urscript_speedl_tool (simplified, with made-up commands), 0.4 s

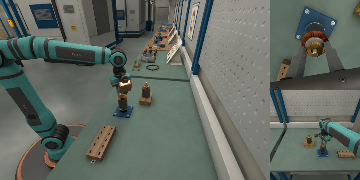R -93 409 627, 0 100 0, 92 0 38, 36. Camera 555, -2 52 85, 100 3 0

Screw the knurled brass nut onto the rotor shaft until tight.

speedl(in_tool([0.001, 0.001, -0.002, -0.01, 0.00, -2.00]), a=5)
rq_move(172)
